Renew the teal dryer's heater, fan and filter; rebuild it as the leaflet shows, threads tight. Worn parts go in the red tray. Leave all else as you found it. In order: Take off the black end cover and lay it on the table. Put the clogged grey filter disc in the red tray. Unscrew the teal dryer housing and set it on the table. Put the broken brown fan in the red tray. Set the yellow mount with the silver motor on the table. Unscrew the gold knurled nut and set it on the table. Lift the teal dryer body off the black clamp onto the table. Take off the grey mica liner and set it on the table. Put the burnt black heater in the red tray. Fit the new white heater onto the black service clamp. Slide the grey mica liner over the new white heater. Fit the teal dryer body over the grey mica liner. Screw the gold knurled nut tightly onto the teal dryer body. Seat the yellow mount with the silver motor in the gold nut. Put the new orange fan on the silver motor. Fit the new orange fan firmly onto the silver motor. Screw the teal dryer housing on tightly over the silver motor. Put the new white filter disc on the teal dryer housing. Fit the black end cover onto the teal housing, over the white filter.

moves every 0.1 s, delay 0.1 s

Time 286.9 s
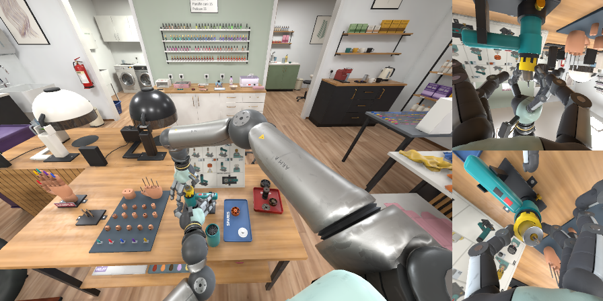C537 R452642367501600499439500421037t500472644i523578644m500527646r477578645e513544332 L461642346473535590404500471061t500540645i523399631m500461647r477399631e430638230 E476536

R499498500496500496500 Lt500503500
R499498500496499496500
R499498499497499497500
R500499499498500498500
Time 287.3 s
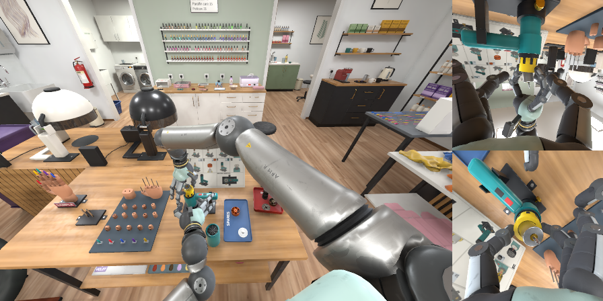C537 R452642367506600494440499420037t500472644i523578644m500527646r477578645e505546327 L461643346473535590404500471062t500541645i523399631m500461647r477399631e431638230 E476536

R501499499t500533486i500499501m500451472
hold
Lt500499500
hold
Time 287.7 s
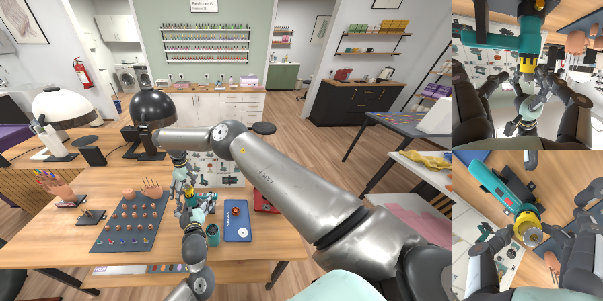C537 R452642367508599492439499420037t500472644i523578645m500527646r477578645e502548325 L461643346473535590404500471063t500542645i523399631m500461647r477399631e431638230 E476536

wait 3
R502499498
hold
hold
R501499498
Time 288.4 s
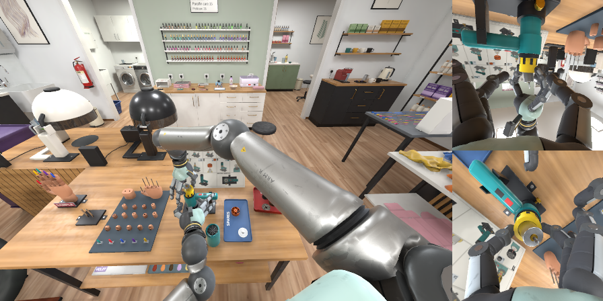C537 R452642367508599492439499420037t500472644i523578645m500527646r477578645e502547325 L461643346473535590404500471062t500541645i523399631m500461647r477399631e430638230 E476536

hold
Lt500499500
hold
R502500498
R501501498
R501502498
R501503498
R501503499
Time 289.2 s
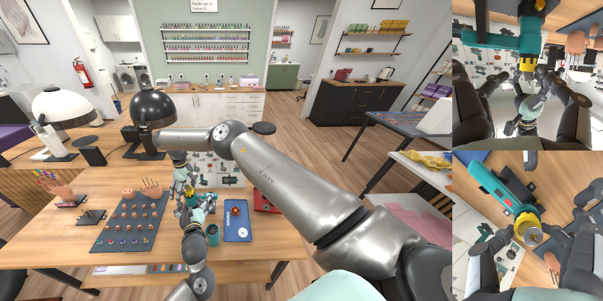C537 R452643367508599492439499420037t500472644i523577645m500527646r477578645e502548325 L461643346473535590404500471061t500540645i523399631m500461647r477399631e430638230 E476536

R501503499
R501502498
hold
R502502498
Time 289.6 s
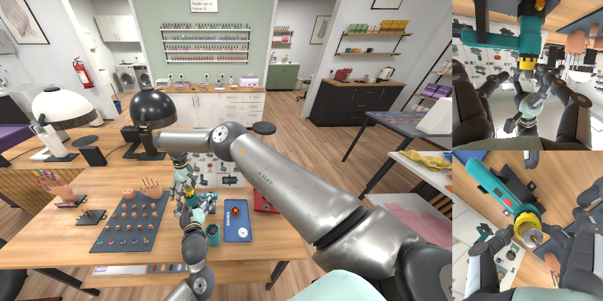C537 R452644367508599492439499421037t500472644i523577645m500526646r477578645e502549325 L461643346473535590404500471061t500540645i523399631m500461647r477399631e431638230 E476536

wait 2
R501501498t500526491m500461482
R501500498500499499500t500509498m500485496
Rt500499500m500500501
hold
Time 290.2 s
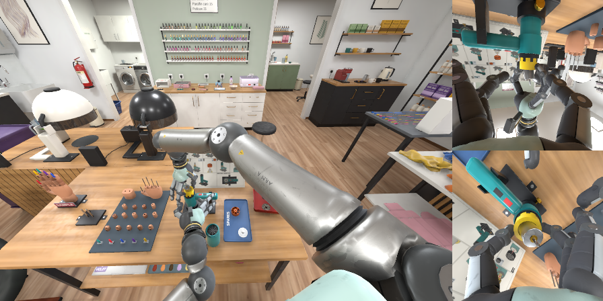C537 R452644367508599492440499420039t500471644i523577645m500527646r477578645e501549325 L461643346473535590404500471061t500540645i523399631m500461647r477399631e430638230 E476536

Rm500500499
Rt500500499m500500499
Rt500498500m500502500
R501499498t500494500i500508496m500505500r500508496
R501496498502502500500t500493501i500514492m500506500r500514493
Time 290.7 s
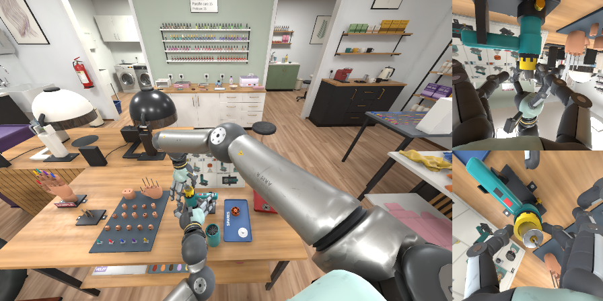C537 R452644367508599492440499420043t500469644i523577645m500530646r477578645e501549325 L461643346473535590404500471061t500540645i523399631m500461647r477399631e430638230 E476536

R501493498505503499500t500495501i500514492m500504500r500514492
R502491498506503499500t500498501i500513491r500513491
R501491497507503499500i500511492r500512491
R500492497507503498500i500509494
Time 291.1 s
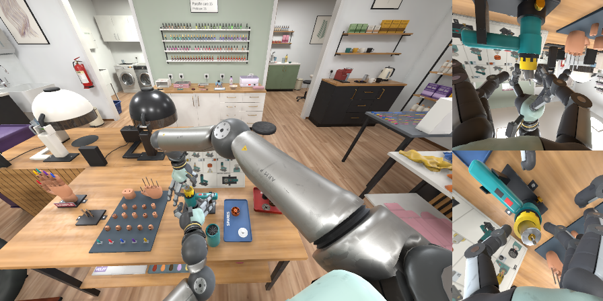C537 R452642367509600498437504422054t500463645i523592637m500535646r477592637e503546326 L461643346473535590404500471061t500540645i523399631m500461647r477399631e430638230 E476536

R499494496507502498500
R499494495507502498500i500504497r500503497
R499494495507503498500
R499495496506503499500
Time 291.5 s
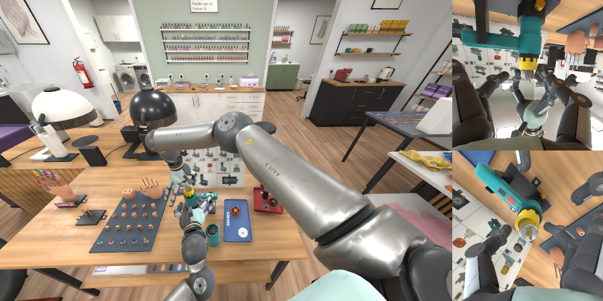C537 R452639366512599508435514426054t500463645i523601630m500535646r477601630e505543326 L461643346473535590404500471061t500540645i523399631m500461647r477399631e430638230 E476536

R499495496506502499500
hold
R501498498
Rr500500501
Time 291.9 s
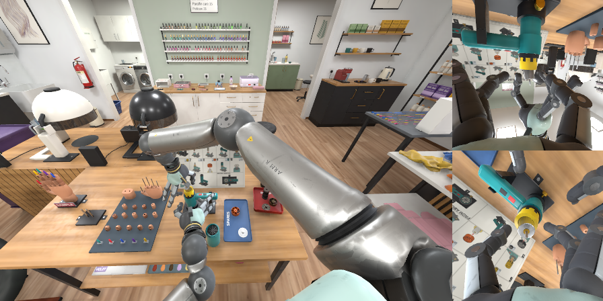C537 R451638365514598515433521429054t500463645i523603629m500535646r477602629e504541326 L461643346473535590404500471061t500540645i523399631m500461647r477399631e430638230 E476536

R501499499
Rt500502500m500499500r500500501
Rt500505500m500495500
Rt500509500m500492500
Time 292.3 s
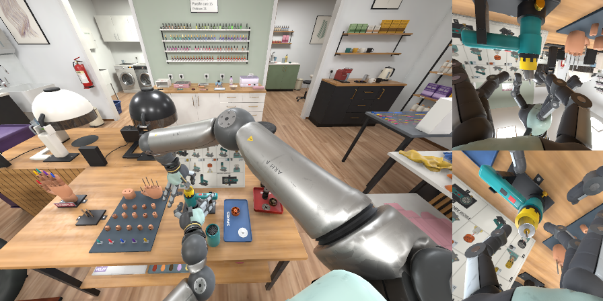C537 R451637365514598515433520429054t500463645i523603629m500535646r477603629e504541326 L461643346473535590404500471061t500540645i523399631m500461647r477399631e430638230 E476536

Rt500511500m500489500r500501499
Rt500512500m500488500
Rm500492500
Rt500506498i500499501m500493498r500501499
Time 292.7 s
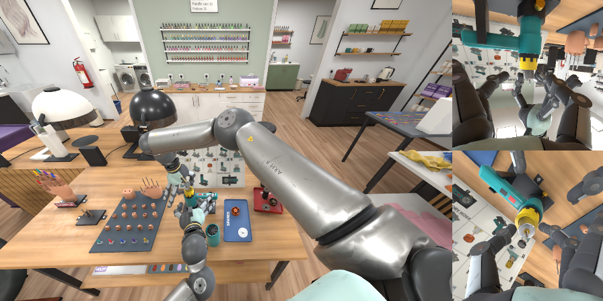C537 R451638365514598515433520429033t500474645i523603629m500524646r477601631e504541326 L461643346473535590404500471061t500540645i523399631m500461647r477399631e430638230 E476536

Rt500511496i500496503m500485494r500498502
Rt500517493i500493505m500476489r500495504
Rt500517493i500494505m500475489r500493506
Rt500518493i500494505m500475489r500493506
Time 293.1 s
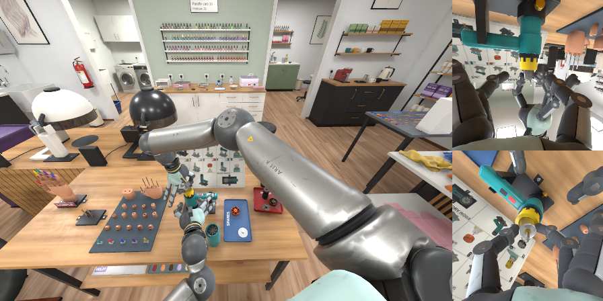C537 R451638365514598515433520429023t500478644i523600632m500519645r477600632e504541326 L461643346473535590404500471061t500540645i523399631m500461647r477399631e430638230 E476536

R501499499499500501500i500493505r500493505
R501499499498500502500t500517494
R502498500497500503500i500493504
R502498500496500504500i500493504
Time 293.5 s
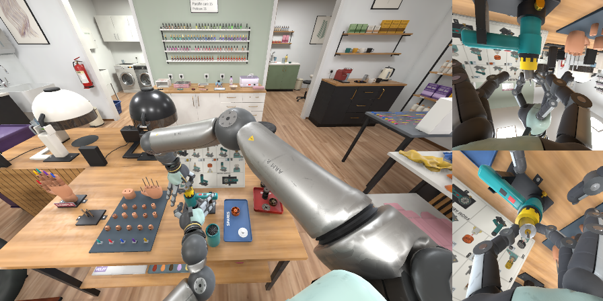C537 R451638365513598514432519429022t500479644i523591638m500519645r477588640e505541327 L461643346473535590404500471061t500540645i523399631m500461647r477399631e430638230 E476536

R502498501495500505500i500493504e506499504
R502498501494500505500i500493504r500503498
R502498500494500505500
R502499500495500505500i500496502
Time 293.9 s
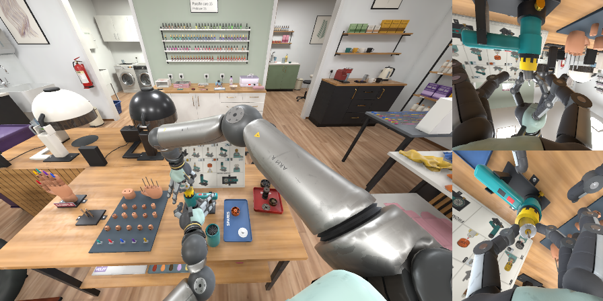C537 R452637366506600506432509428022t500479644i523583643m500519645r477586642e509540329 L461643346473535590404500471061t500540645i523399631m500461647r477399631e430638230 E476536

R501499500496500504500
R501500500496500503500
R500501499i500498501m500474489
hold
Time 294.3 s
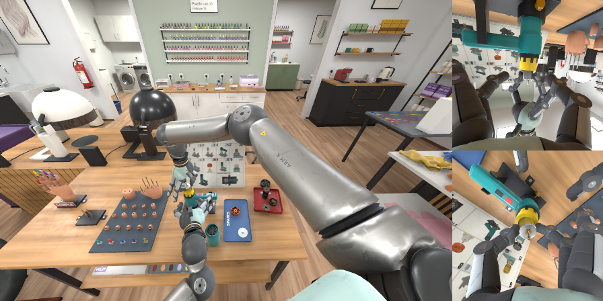C537 R452637366501600500431501427022t500480644i523580645m500519645r477586642e513541331 L461642346473535590404500471061t500540645i523399631m500461647r477399631e430638230 E476536

R500502498
hold
hold
hold
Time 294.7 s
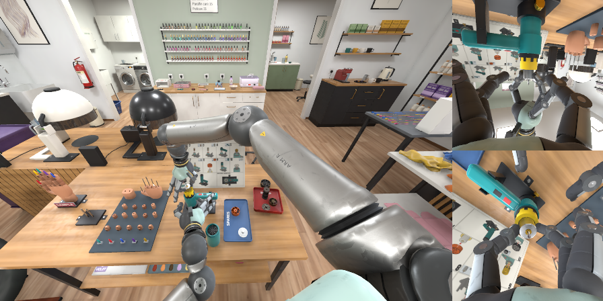C537 R452638366501600499431500427022t500480644i523578645m500519646r477587642e513541331 L461642346473535590404500471061t500540645i523399631m500461647r477399631e430638230 E476536

R501500500499500501500
R501500500497500501500
R501500500496500501500
R502500501496500502500
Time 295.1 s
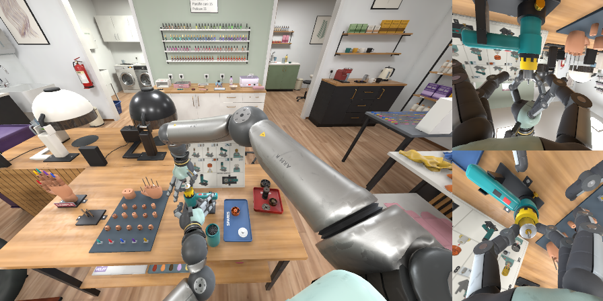C537 R452638367500600497432498427022t500480644i523578645m500519646r477587642e513542331 L461642346473535590404500471061t500540645i523399631m500461647r477399631e430638230 E476536

R502500501496500502500
R502501501496500502500
R501502500497500501500
R501502500
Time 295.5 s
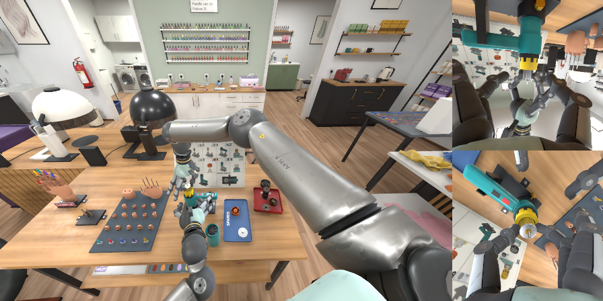C537 R452638367497600491432492427022t500480644i523578645m500519646r477587642e513543331 L461642346473535590404500471061t500540645i523399631m500461647r477399631e430638230 E476536

R501502499
R501503499
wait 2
R501501499t500508497m500486495r500501499
R501500499t500501500m500499500r500501500
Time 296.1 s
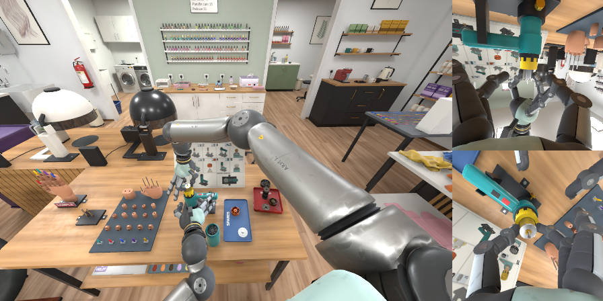C537 R452638367497599490432490427022t500480644i523578645m500519646r477587641e512544331 L461642346473535590404500471061t500540645i523399631m500461647r477399631e430638230 E476536

R501500499t500499500m500501500
Rr500501499
Rt500499500
Rt500499500m500500499r500499501
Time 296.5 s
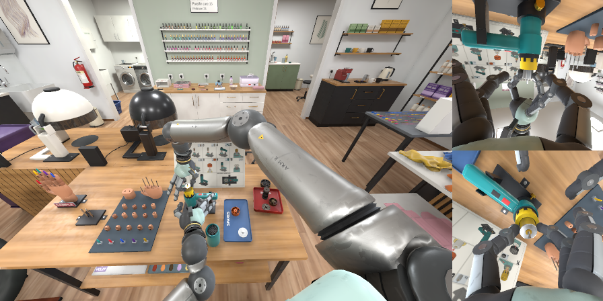C537 R452638367497599490432491427026t500478644i523578645m500521646r477586641e512544331 L461642346473535590404500471061t500540645i523399631m500461647r477399631e430638230 E476536

Rt500495500i500502499m500504500
R501497499t500489500i500513493m500510500r500508494
R501490499t500487501i500517490m500513501r500511492
R500482499t500486501i500517489m500513501r500509493
R500475498i500511492
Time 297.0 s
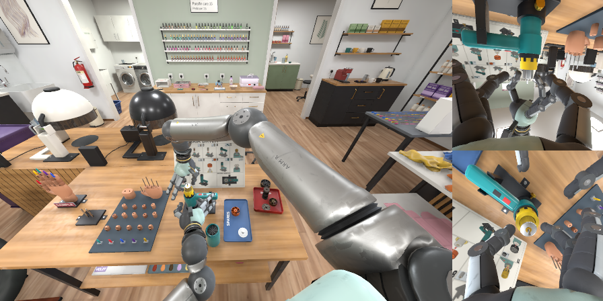C537 R452635367497599490432491427046t500468645i523591638m500531646r477592638e513543331 L461642346473535590404500471061t500540645i523399631m500461647r477399631e430638230 E476536

R502469498500499500500i500509493m500505500r500510492
R509466497500496500500r500510491
R517465496501491500500
R532470495502484499500i500501499r500504496
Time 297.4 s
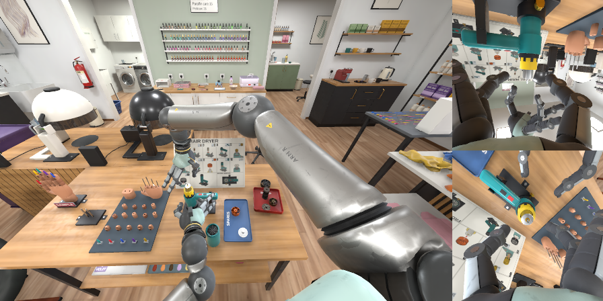C537 R454622367497599490435491425060t500461645i523602630m500538647r477598633e515535331 L461642346473535590404500471061t500540645i523399631m500461647r477399631e431638230 E476536

R544477493502477499500r500502498
R551487492502474500500e548475505
R554496491502473500500i500502498r500502498
R553506491502473500500
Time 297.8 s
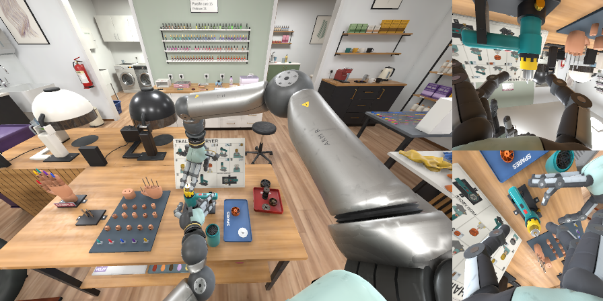C537 R473615365500600494464495407060t500461645i523601631m500538647r477597634e533523333 L461643346473535590404500471061t500540645i523399631m500461647r477399631e430638230 E476536

R549513491502474500500r500502498
R546522492502476500500r500503497
R542528492501478501500e540514504
R537536492501480501500e537528507
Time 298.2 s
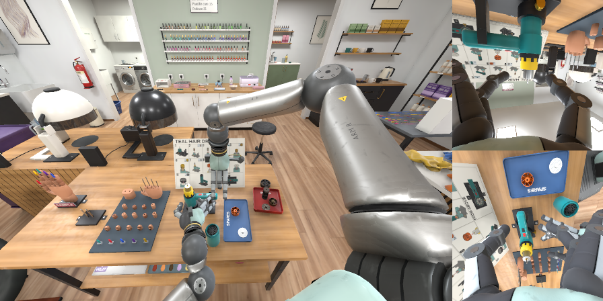C537 R494622362501600498502498400061t500460645i523601631m500538647r477595636e554520334 L461643346473535590404500471061t500540645i523399631m500461647r477399631e430638230 E476536

R532541494501483501500r500505496e529532507
R524546496501487500500e519532507
R517547496501491500500e512536507
R511548496501494500500r500504496
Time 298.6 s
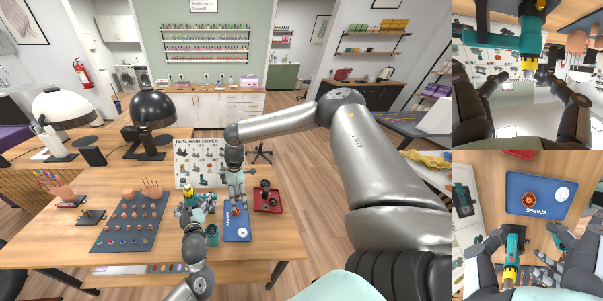C537 R506641360500600500525500403061t500460645i523601631m500538647r477598633e567533337 L461643346473535590404500471061t500540645i523399631m500461647r477399631e430638230 E476536

R507544498501497500500r500504496
R504537498
R501529498r500503498
R500524498e498521502
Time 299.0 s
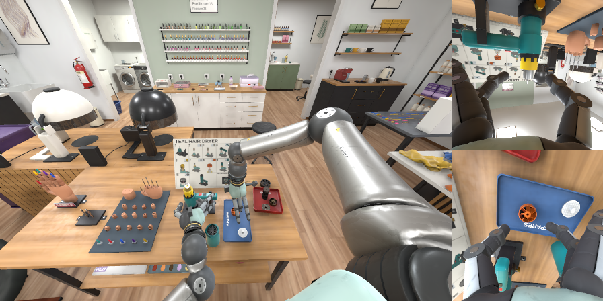C537 R510659360500600500529500404061t500460645i523601631m500538647r477599633e568545339 L461643346473535590404500471061t500540645i523399631m500461647r477399631e430638230 E476536

R500521498r500504496e499522501 Le501500501
R500512499r500502498e500515501
Re499504501
R500499498500499500500
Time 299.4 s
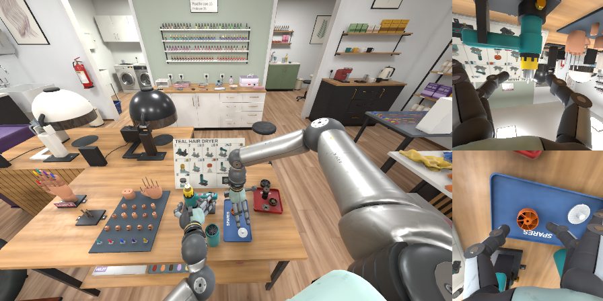C537 R509667360500600500529500404061t500460645i523601631m500538647r477602630e567553339 L461642346473535590404500471061t500540645i523399631m500461647r477399631e430638230 E476536

hold
hold
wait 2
R498499499
R498499500
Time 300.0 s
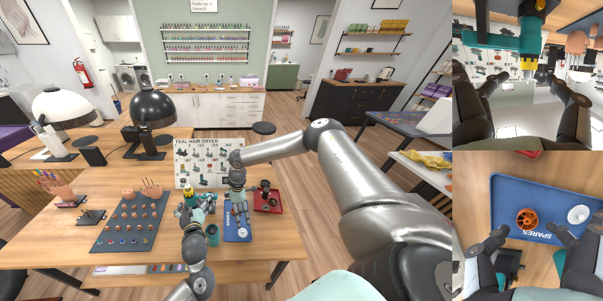C537 R510667360500600500530500404061t500460645i523601631m500538647r477602629e567553339 L461643346473535590404500471061t500540645i523399631m500461647r477399631e430638230 E476536

hold
R499499499
hold
hold
R500504498
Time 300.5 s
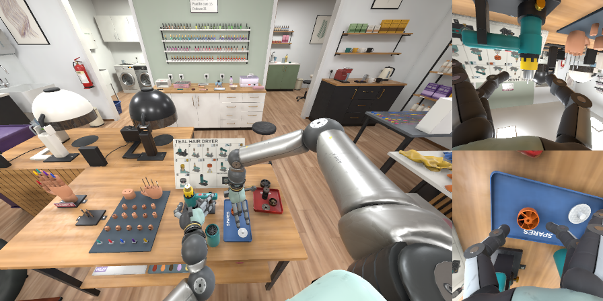C537 R509667360500600500530500404061t500460645i523601631m500538647r477602629e567553340 L461643346473535590404500471061t500540645i523399631m500461647r477399631e430638230 E476536

R500509497
R500512497
R500513498
R500512499
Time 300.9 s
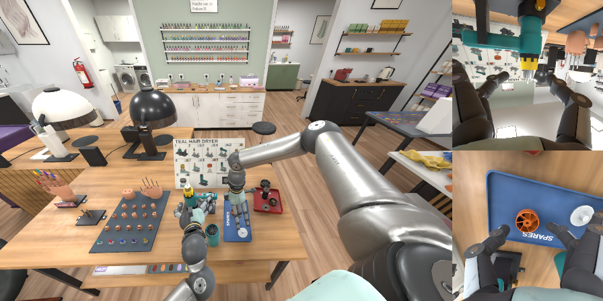C537 R509670359500600500530500405061t500460645i523601631m500538647r477602629e566555340 L461643346473535590404500471061t500540645i523399631m500461647r477399631e430638230 E476536

R499510499
R499505498e499509500
R500501499
R500499499
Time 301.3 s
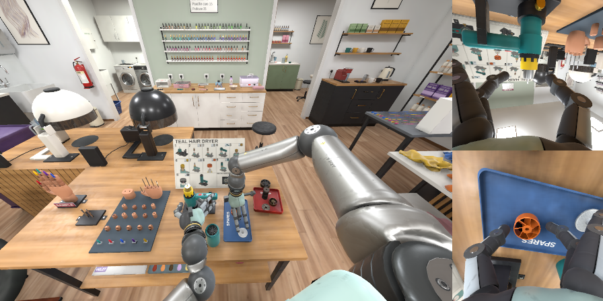C537 R509675359500600500530500404061t500460645i523601631m500538647r477602629e565559340 L461643346473535590404500471061t500540645i523399631m500461647r477399631e430638230 E476536

hold
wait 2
Rt500504500i500502498m500496500
Rt500507500m500493500
Rt500510500m500490500
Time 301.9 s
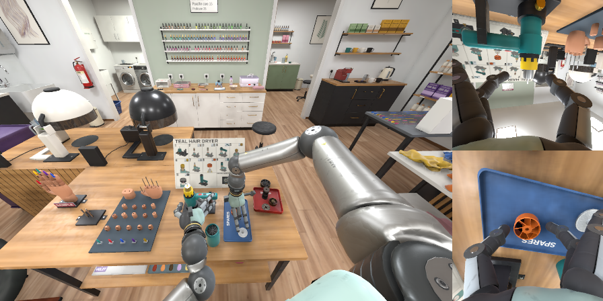C537 R509675359500600500530500404060t500461645i523601631m500538647r477602629e566559340 L461642346473535590404500471061t500540645i523399631m500461647r477399631e430638230 E476536

Rt500512500m500489500
Rt500505499i500502498m500493499
Rt500521493i500499500m500470489r500496503
Rt500536483i500497502m500449470r500494505
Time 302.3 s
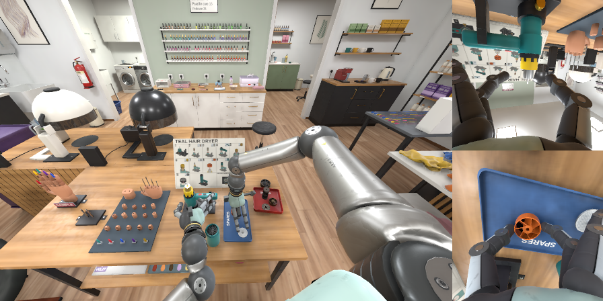C537 R509675359500600500530500404041t500470645i523600631m500529647r477602629e566559340 L461642346473535590404500471061t500540645i523399631m500461647r477399631e430638230 E476536

Rt500546473i500495504m500440453r500494505
R500493499t500544474i500496503m500441454r500494505
R500484499t500544474i500497502m500440453r500494505
R499474499t500542477i500497502m500441456r500493505
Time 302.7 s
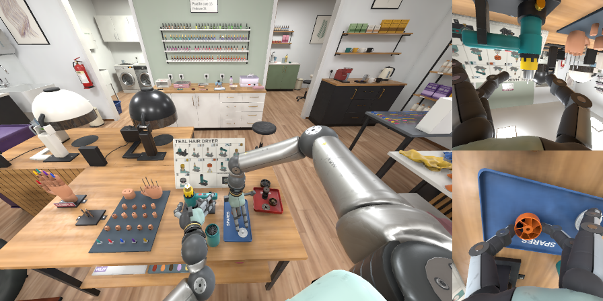C537 R509674359500600500530500404036t500473644i523592638m500527646r477596635e566558340 L461642346473535590404500471061t500540645i523399631m500461647r477399631e430638230 E476536

R500469499t500537482i500497502m500445464r500493504
R499466499t500532486i500496502m500451472r500493504
R499464499t500526490m500458479r500493504
R498461501500501500500t500521494i500501500m500465486r500493504e503479498
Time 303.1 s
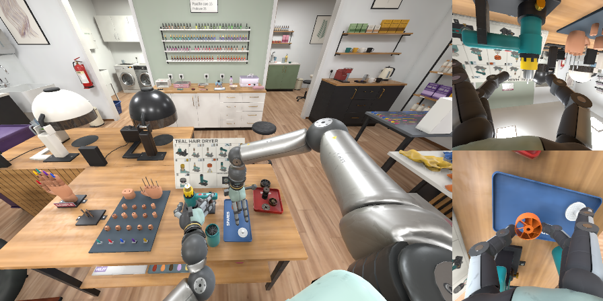C537 R509661359500600500530500404036t500474643i523585642m500527646r477587640e569552339 L461642346473535590404500471061t500540645i523399631m500461647r477399631e430638230 E476536

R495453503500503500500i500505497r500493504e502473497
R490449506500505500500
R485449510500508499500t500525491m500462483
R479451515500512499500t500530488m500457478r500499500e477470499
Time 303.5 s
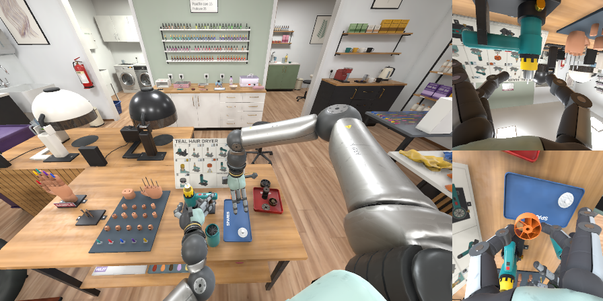C537 R507642361499600500526501403037t500472644i523586642m500526646r477580645e571542338 L461643346473535590404500471061t500540645i523399631m500461647r477399631e430638230 E476536

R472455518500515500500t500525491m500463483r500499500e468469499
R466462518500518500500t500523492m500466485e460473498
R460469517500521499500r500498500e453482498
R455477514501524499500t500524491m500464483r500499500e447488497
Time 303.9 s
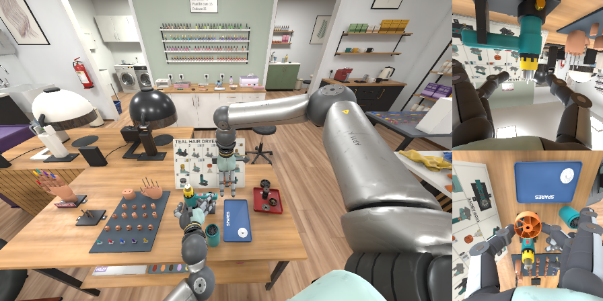C537 R496624368500600500504500400036t500473644i523587641m500526646r477578645e559529337 L461643346473535590404500471061t500540645i523399631m500461647r477399631e430638230 E476536

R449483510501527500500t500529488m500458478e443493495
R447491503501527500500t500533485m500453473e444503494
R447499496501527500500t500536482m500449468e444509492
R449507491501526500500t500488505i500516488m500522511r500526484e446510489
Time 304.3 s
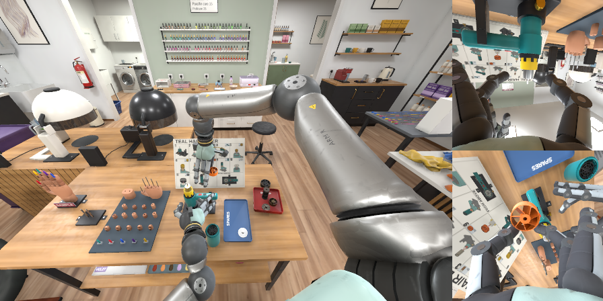C537 R475616373501600500466500406000t500487640i523587641m500501636r477577645e536526335 L461643346473535590404500471061t500540645i523399631m500461647r477399631e430638230 E476536

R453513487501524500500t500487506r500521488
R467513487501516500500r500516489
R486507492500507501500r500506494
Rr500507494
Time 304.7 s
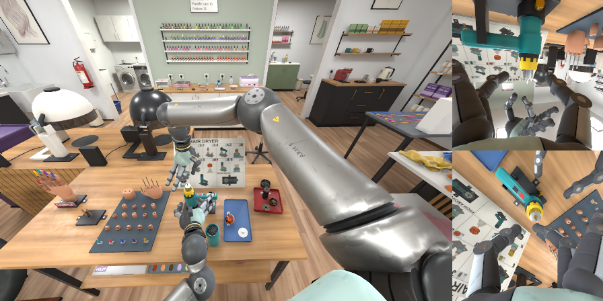C537 R455621369501600500437501423022t500479644i523601631m500519646r477597634e517532330 L461643346473535590404500471061t500540645i523399631m500461647r477399631e431638230 E476536

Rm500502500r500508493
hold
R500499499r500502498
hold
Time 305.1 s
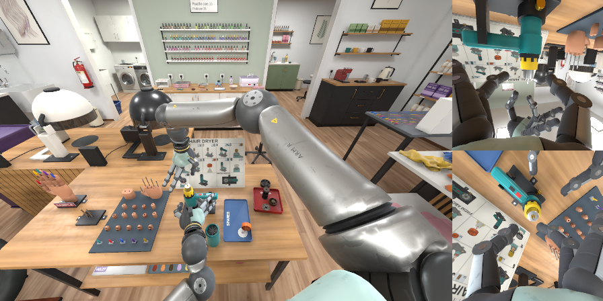C537 R455621368500600500436500424030t500475645i523602629m500523647r477602630e517532331 L461643346473535590404500471061t500540645i523399631m500461647r477399631e430638230 E476536

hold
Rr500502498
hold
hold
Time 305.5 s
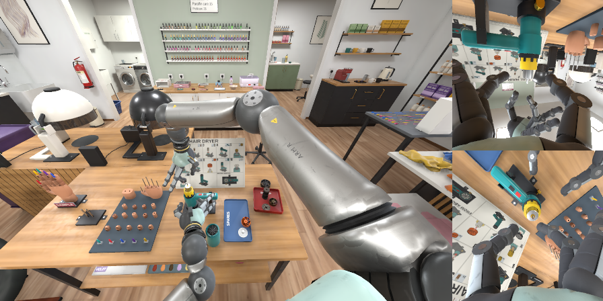C537 R455621368500600500436500423030t500476645i523602629m500523647r477601631e517532331 L461643346473535590404500471061t500540645i523399631m500461647r477399631e431638230 E476536

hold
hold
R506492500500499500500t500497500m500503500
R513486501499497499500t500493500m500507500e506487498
